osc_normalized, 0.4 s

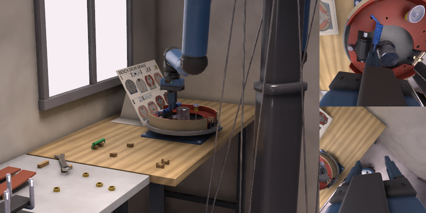R 428 -370 1092, 42 0 -91, 0 -100 0, 69. L 434 141 893, -1 0 -100, -76 -65 0, 3. Base. Camera -1552 1109 1412, 89 -41 -23, -42 -91 0

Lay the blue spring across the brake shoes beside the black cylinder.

[0.000, 0.000, 0.000, 0.000, 0.000, 0.000, -0.48, 0.001, 0.003, -0.023, 0.000, 0.000, 0.000, 0.99, 0.000, 0.000, 0.000]
